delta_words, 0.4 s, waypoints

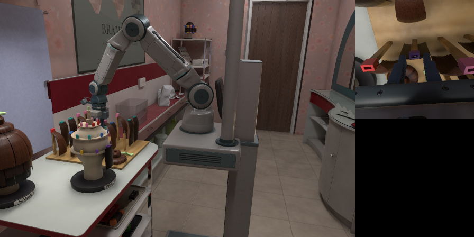R -382 426 1239, -5 100 1, 26 0 97, 29. Base. Camera 1355, 0 27 96, 100 -2 0

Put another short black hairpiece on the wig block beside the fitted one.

R down 1 tipleft 1 close 16 B500500500
